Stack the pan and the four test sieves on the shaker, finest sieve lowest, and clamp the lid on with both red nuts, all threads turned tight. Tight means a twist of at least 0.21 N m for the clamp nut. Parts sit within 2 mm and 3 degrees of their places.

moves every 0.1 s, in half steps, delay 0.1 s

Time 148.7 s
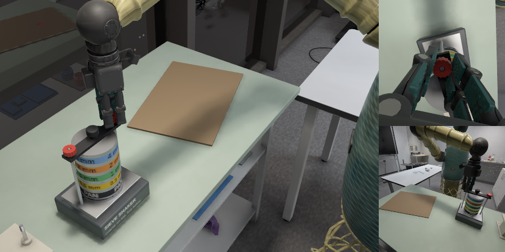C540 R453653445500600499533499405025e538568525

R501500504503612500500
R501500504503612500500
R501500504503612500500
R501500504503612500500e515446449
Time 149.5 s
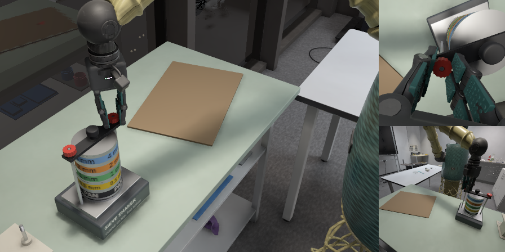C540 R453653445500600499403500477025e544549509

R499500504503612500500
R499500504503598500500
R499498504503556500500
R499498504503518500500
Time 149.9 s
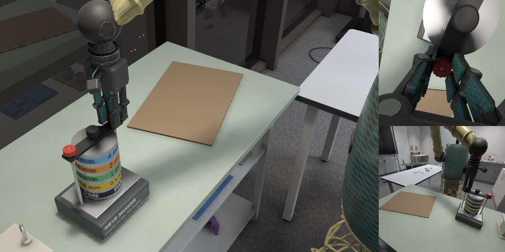C540 R453653445500600499415501553025e547540497

hold
hold
R500500500500500500500
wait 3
R500500503500454500511
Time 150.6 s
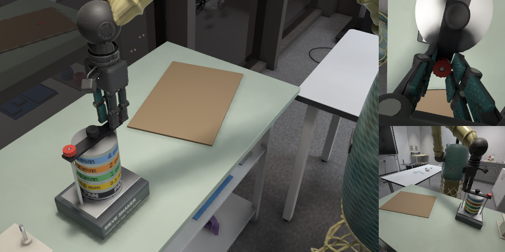C540 R453653445500600500420501560024e547539495

R499500504500408500500
R500500506500390500500
R501500501500390500500
R500500497499390499500
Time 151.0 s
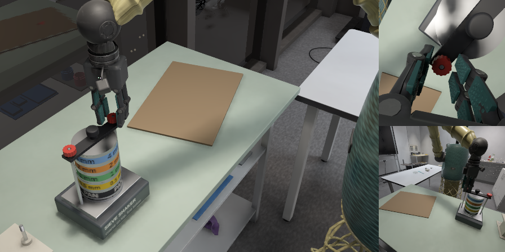C540 R453653446500600500400500509036e545545504

R500500497499390499500
R500502500499388499500
R500500500499388499500e488542539
R500500497500390500500
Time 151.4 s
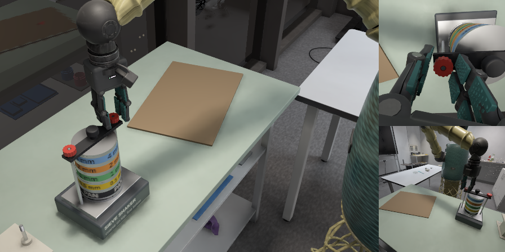C540 R453653446500600500427500432036e541556516

R500500497499390501500
R501502499499390499500
R501500501499390499500
R501500499499392499500
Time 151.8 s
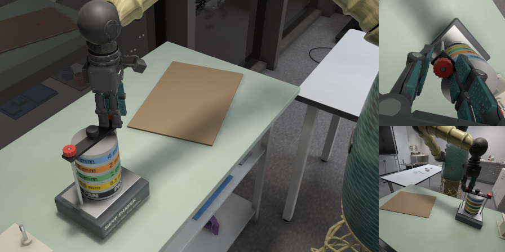C540 R453653446500600500501500400036e539565523

R500500497499392499500
R499500499500394500500
R500500500500396500500
R501502499499394499500
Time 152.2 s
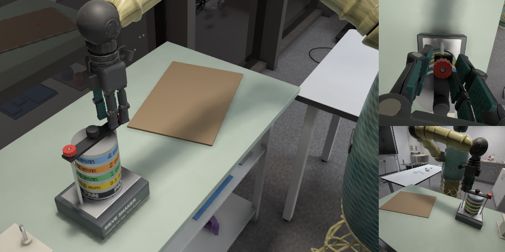C540 R453653446500600500573500432036e537574529

R501500499499394499500
R499500499500394500500
R501500499500394500500
R501500499499396499500
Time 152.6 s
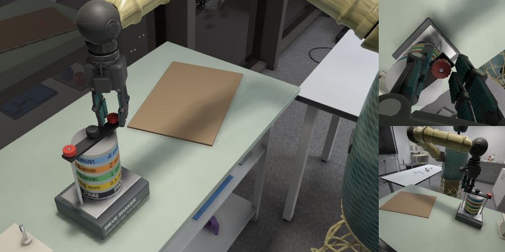C540 R453653446500600500600500505036e535582532

R500500500499396499500
R499500499500394500500
R501502499500394500500
R501500499500394500500
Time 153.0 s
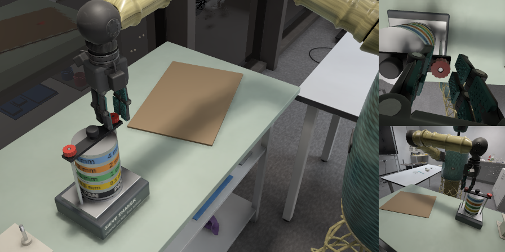C540 R453653446500600500566500575036e533588534

R500500500499396499500
R499500499499396499500
R500500497500396500500
R501500499500408500500
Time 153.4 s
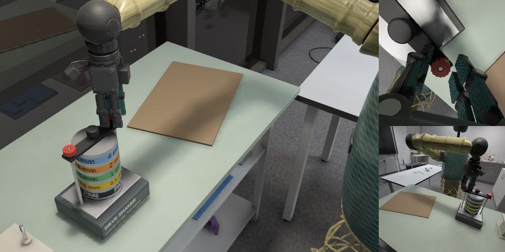C540 R453653446500600500493500600036e532594535

R500500500500446500500
hold
hold
R501500499500500500485
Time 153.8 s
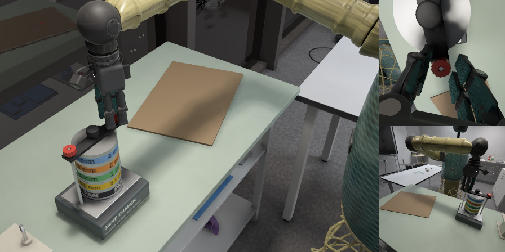C540 R453653446500600500451500587036e532596536

hold
hold
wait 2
R500500500500502500495
hold
